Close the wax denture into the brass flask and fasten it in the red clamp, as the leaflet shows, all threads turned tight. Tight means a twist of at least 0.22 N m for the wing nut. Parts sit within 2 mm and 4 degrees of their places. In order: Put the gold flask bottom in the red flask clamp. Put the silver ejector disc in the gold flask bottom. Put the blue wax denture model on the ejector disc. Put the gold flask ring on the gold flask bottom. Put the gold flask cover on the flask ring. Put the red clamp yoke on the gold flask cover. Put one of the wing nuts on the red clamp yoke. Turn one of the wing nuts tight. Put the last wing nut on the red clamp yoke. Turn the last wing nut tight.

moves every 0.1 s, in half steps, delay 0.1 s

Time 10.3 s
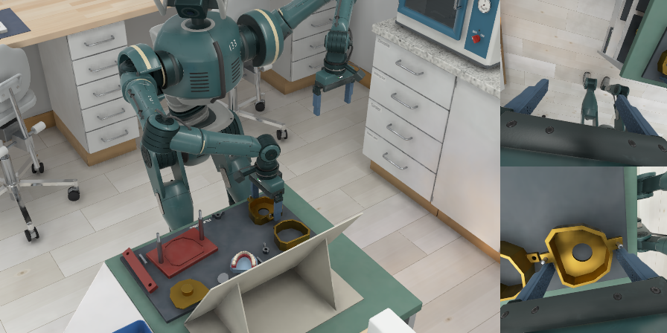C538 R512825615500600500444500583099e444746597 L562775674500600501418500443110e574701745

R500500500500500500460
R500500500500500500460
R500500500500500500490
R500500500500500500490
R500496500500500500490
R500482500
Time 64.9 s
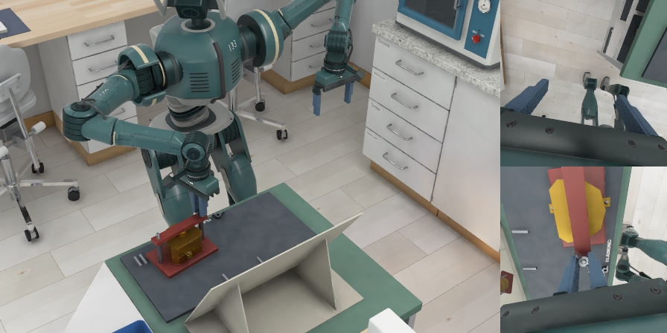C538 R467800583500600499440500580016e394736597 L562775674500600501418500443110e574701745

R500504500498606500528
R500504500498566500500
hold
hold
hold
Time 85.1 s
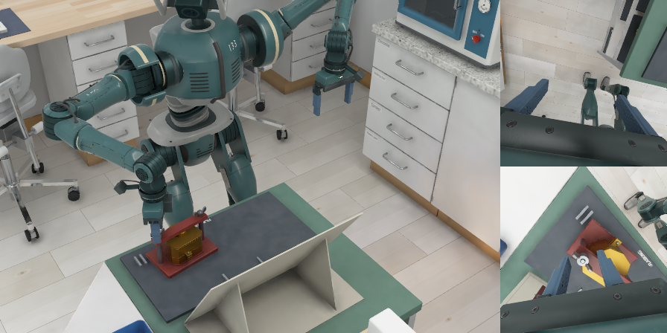C538 R441799561499600500497500600044e380739603 L562775674500600501418500443110e574701745

R535486477500486500500
R534490471500484500500e540488482
R524496468500484500500e532490487
R507498465498484500500e523498491
R490500463498484500500e510502497
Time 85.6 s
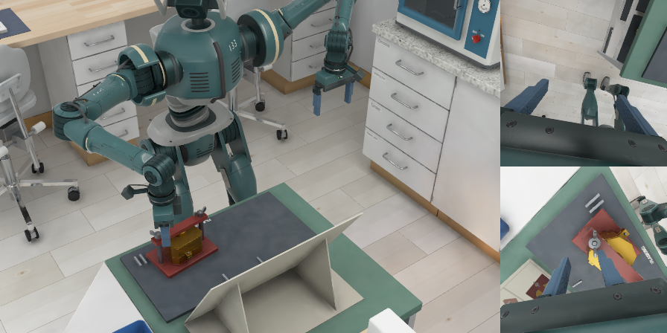C538 R447797554499600500484500599044e389737599 L562775674500600501418500443110e574701745

R473502470500484500500e496498503
R463500481500482498500e483500507
R457500496500482500500
R459502510500484500500
R474502526500484500500
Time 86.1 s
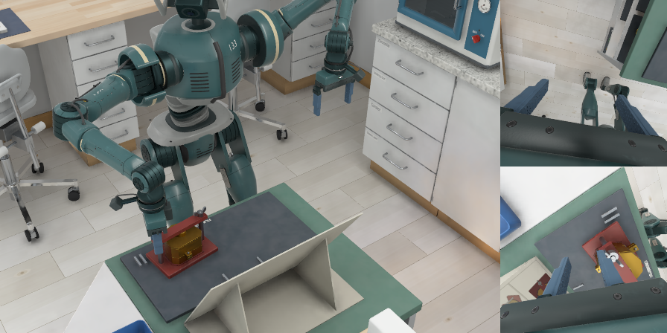C538 R439797549500600500468500595044e384738601 L562775674500600501418500443110e574701745

R489500536500484500500
R506500540500484502500
R520500538500484502500
R537500531502482500500
R546502522502484500500
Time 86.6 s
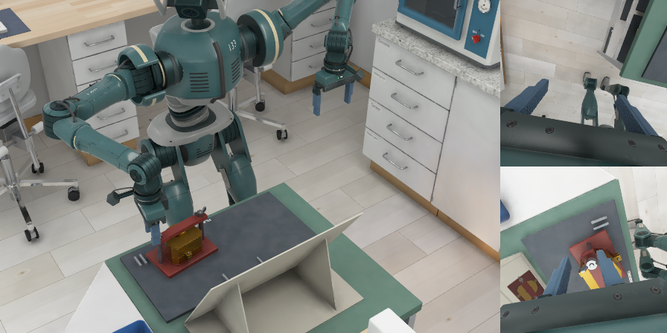C538 R440798558499600499454500589044e380738603 L562775674500600501418500443110e574701745

R548502507500484500500
R541500492500484500500
R529500476500484500500
R515500467500484498500
R498500462500484498500
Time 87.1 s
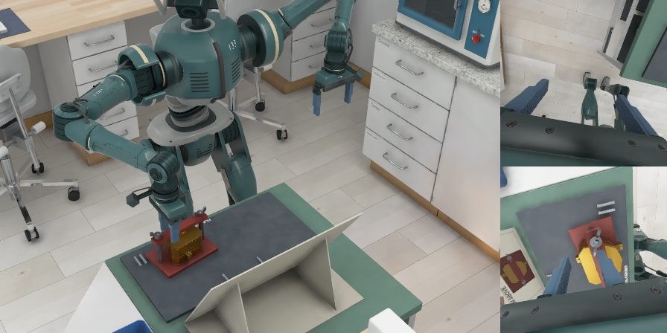C538 R450798557499600500441500580044e389738599 L562775674500600501418500443110e574701745

R482500462500484500500
R468500472500484500500
R461500483500484500500
R462500502500484500500
R468500517500484500500
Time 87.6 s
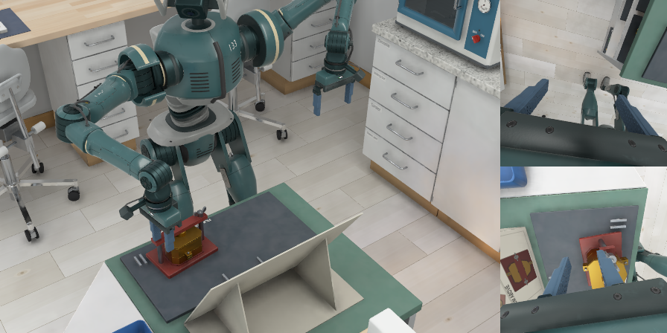C538 R444798550500600500429500570044e386739600 L562775674500600501418500443110e574701745

R480500531500482500500
R492502542500482502500
R509502545500484502500e485496508
R525500545500484500500e496494503
R537500533502484500500e513494494
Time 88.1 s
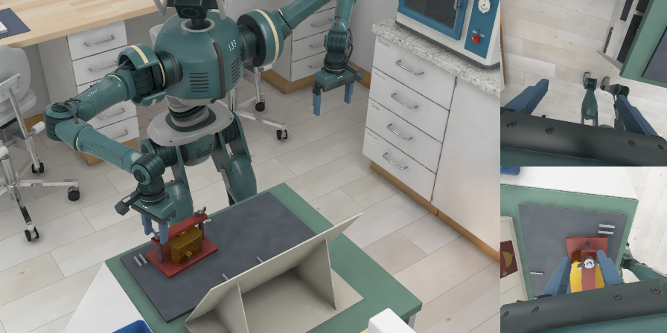C538 R442798560500600499419500558044e380739603 L562775674500600501418500443110e574701745

R541500518502484500500
R540500500500484500500
R534500485500484500500
R522500470500484500500
R508500460500484498500
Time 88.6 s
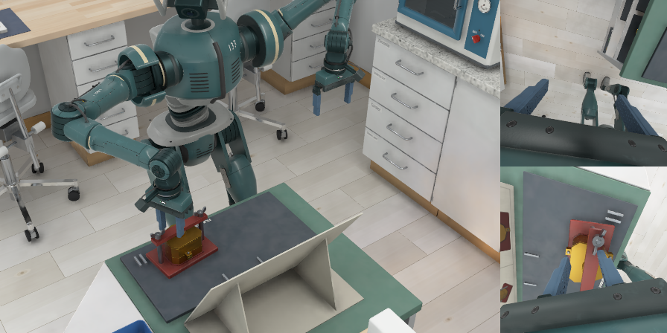C538 R451798561499600500411499545044e388738599 L562775674500600501418500443110e574701746

R492500459500484498500
R478500463500484500500
R468502474500484500500
R464502491500484500500
R465502511498484500500
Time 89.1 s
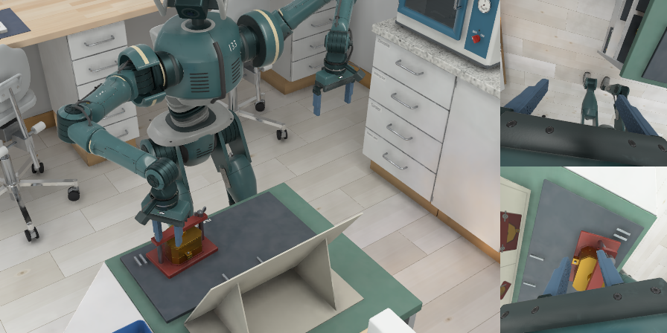C538 R447798553500600500405500530043e388739599 L562776674500600501418500443110e574701746

R470500527498484500500
R480500541500482502500
R495500549502482502500
R511502549502484500500
R522500541500484500500
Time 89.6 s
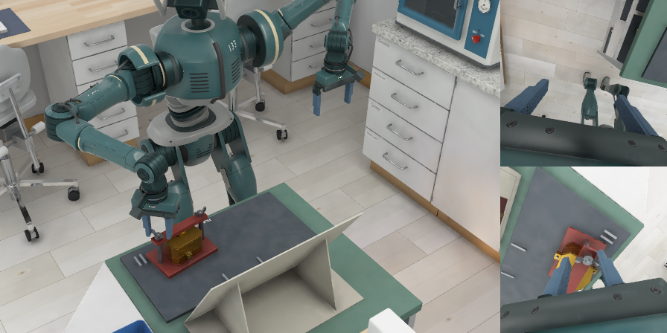C538 R442798562499600500401500515044e380740603 L562775674500600501418500443110e574701745

R532500526500484500500e513488494
R536500511502484500500e525486488
R535500493502484500500e530494485
R531500475500484500500
R519500463500484500500
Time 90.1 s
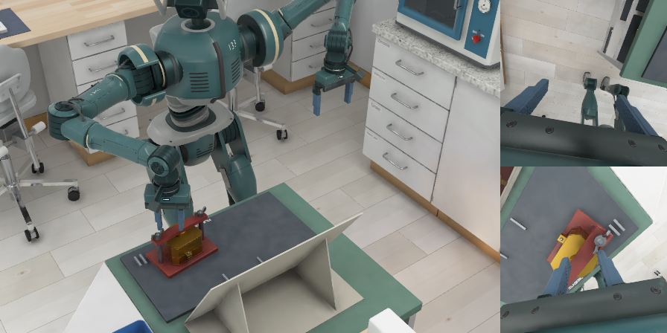C538 R450798565499600500400499499044e386738600 L562775674500600501418500443110e574701745

R506500457500484498500
R490500459498484498500
R475502469498484500500
R466502487500484500500
R462500502500484500500
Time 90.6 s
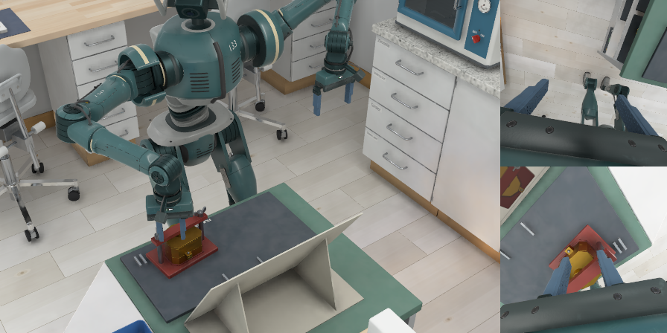C538 R449799556500600500401500484043e387739599 L562775674500600501418500443110e574701746

R462500520500484500500
R469502535500482500500
R480502545500482502500
R492500544500486502500
R495500509500492500500
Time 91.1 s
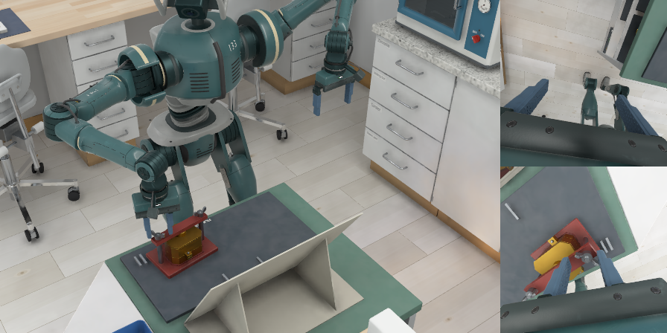C538 R441799564499600499405499468044e378740604 L562775674500600501418500443110e574701745

R492500473
R494500473
hold
hold
R500500500
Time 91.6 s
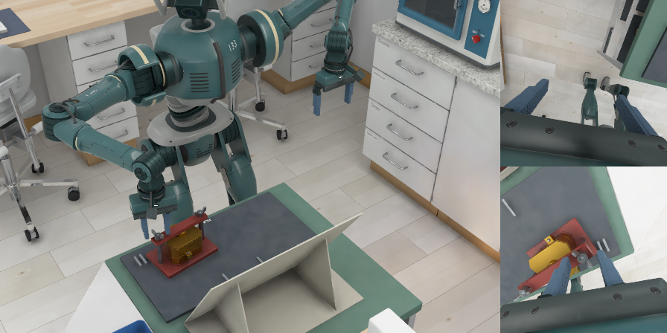C538 R440799561500600500406500466044e379740603 L562775674500600501418500443110e574701745

hold
hold
hold
R500500498
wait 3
R500506500500488500500
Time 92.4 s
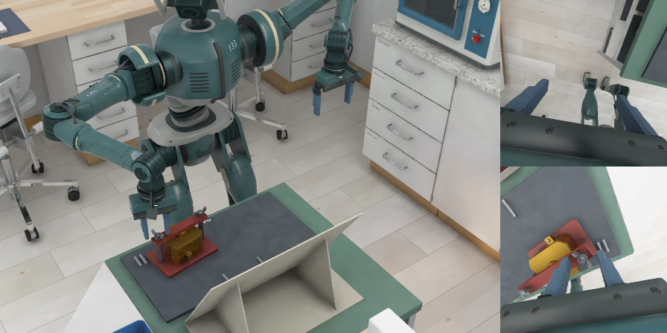C538 R440799560500600500406500466044e379740603 L562775674500600501418500443110e574701745

R502510500500474500500
R502510500500470500500
R502508502500474500500
R500506502500484500500
hold
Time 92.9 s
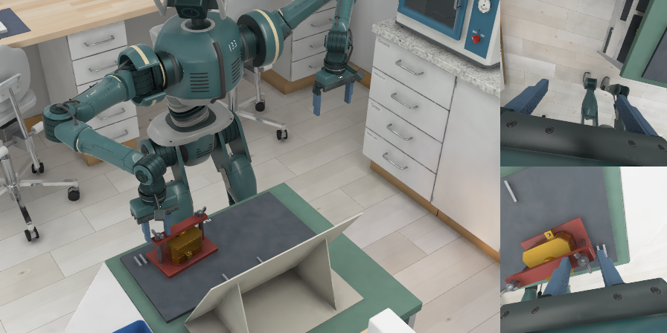C538 R441801561500600499416499446044e379741603 L562775674500600501418500443110e574701745

hold
R500500500502500500460
R500500500502500500460
R500500500500500500460
R500500500500500500465
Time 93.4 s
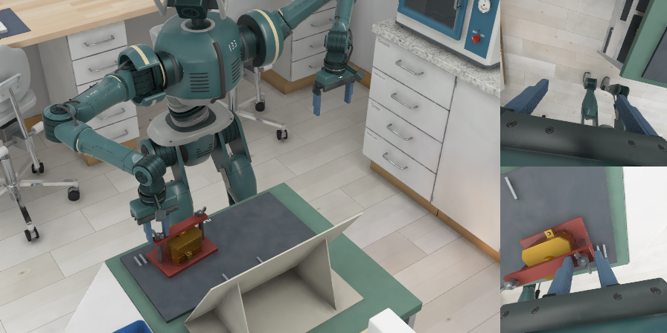C538 R441801561500600500416500446026e379741603 L562775674500600501418500443110e574701745

hold
hold
hold
hold
R500500498498508500500
R500500498498540500500e502490500
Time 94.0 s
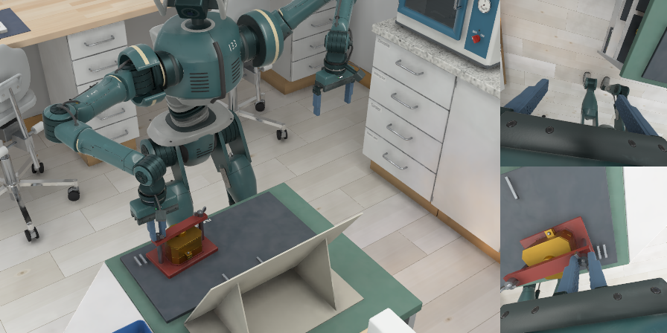C538 R441801561500600500416500446016e379741603 L562775674500600501418500443110e574701745

R500500498498574500500
R500500498498592500500
R500500498498594500500
R498500498498592500500
R498500498500594500500
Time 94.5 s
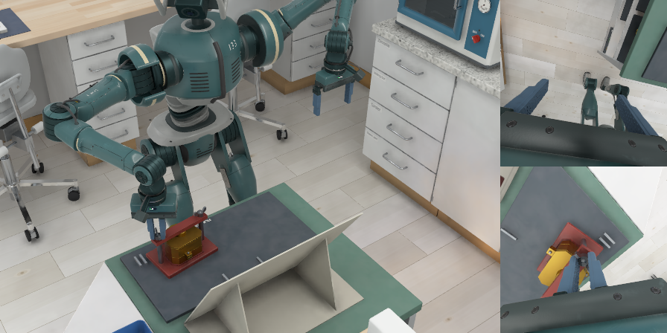C538 R441801561500600500401500517016e379740603 L562775674500600501418500443110e574701745

R498500498500594500500
R498500498498594502500e502492500
R498500498498594502500
R498500498498592500500
R498500498500578500500
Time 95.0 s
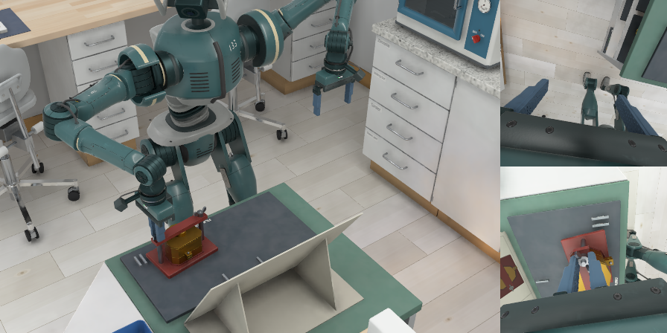C538 R441801561500600500451500587016e379740603 L562775674500600501418500443110e574701745

R498500498500558500500
R498500498500534500500
hold
hold
R498498500500516502500
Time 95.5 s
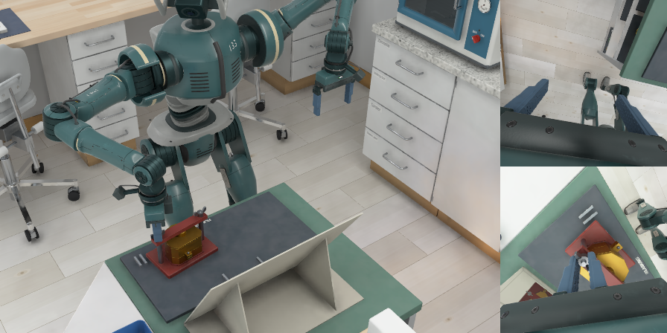C538 R441801561500600500485500599016e379740603 L562775674500600501418500443110e574701745

R498498500498530502500
R498498500498532500500
R498500500500528500500
R498500500500518500500
hold
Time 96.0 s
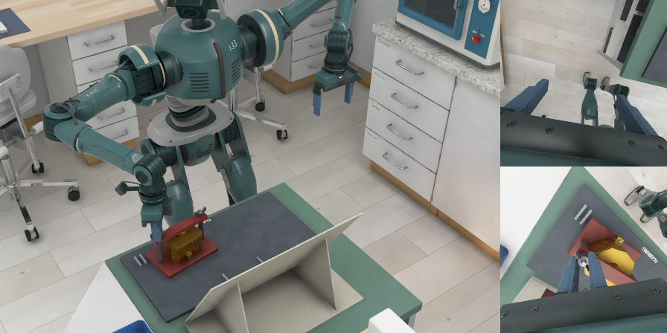C538 R441801561500600500508500600016e379740603 L562775674500600501418500443110e574701745

hold
R500500500500516500500
R500500500500532500500
R500500500500534500500e502492500
R500500500500528500500
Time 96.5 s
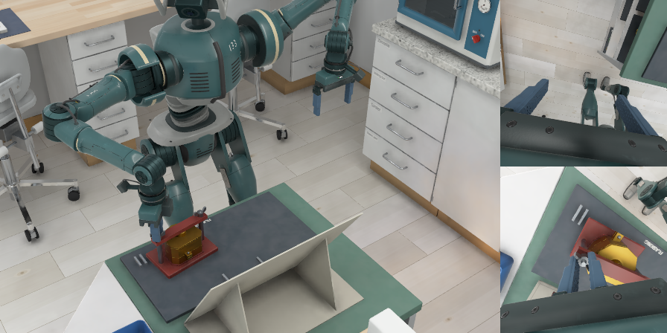C538 R441801561500600500523500597016e379739603 L562775674500600501418500443110e574701745

R500500500500518500500
hold
hold
R500500500500504500511
hold
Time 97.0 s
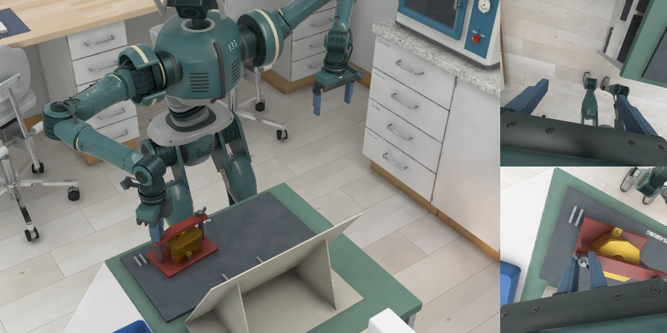C538 R441801561500600500532500595017e379739603 L562775674500600501418500443110e574701745

hold
hold
R500496500
R500482500
R498466500
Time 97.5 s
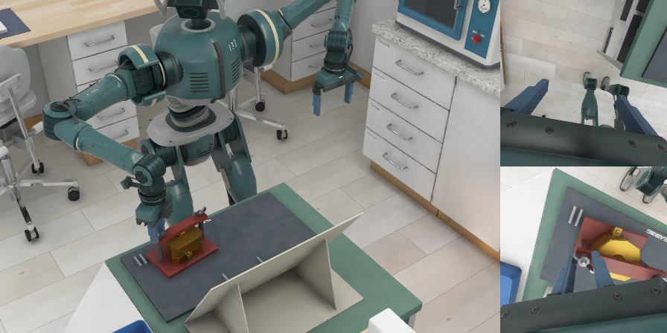C538 R441800561500600500533500594027e379739603 L562775674500600501418500443110e574701745

R491450509
R481440523
R464442544
R448448560
R441460569
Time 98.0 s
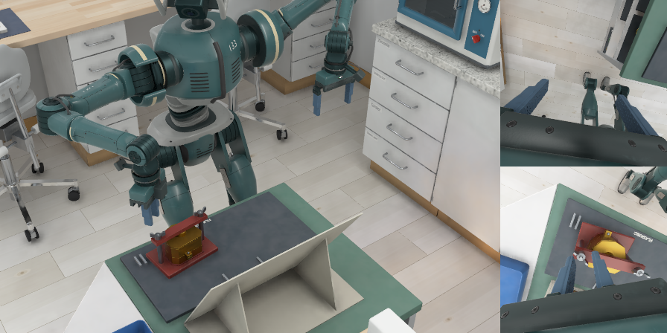C538 R435786568500600500533500594027e370738610 L562776674500600501418500443110e574701745

R443476567
R457490551
R472502532
R488506516
hold
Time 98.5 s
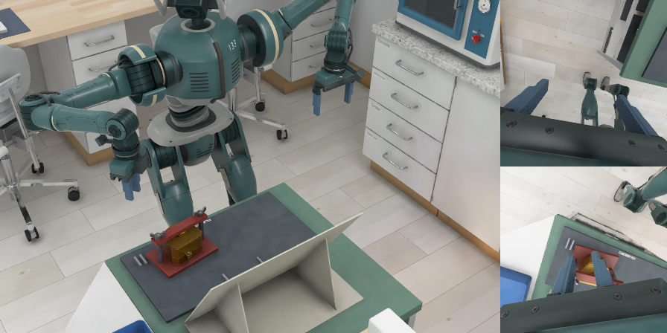C538 R423782581500600499533501594027e360743619 L562775674500600501418500443110e574701745

R500500500
R500500500
hold
hold
R500500500
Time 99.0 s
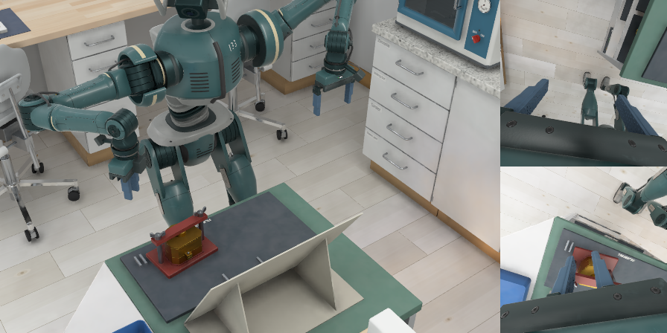C538 R423782581500600500533500594027e360743619 L562775674500600501418500443110e574701745

hold
hold
hold
hold
hold
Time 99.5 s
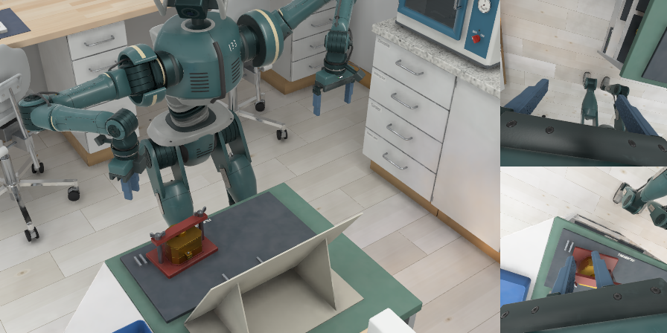C538 R423782582500600500533500594027e360743619 L562775674500600501418500443110e574701745

done
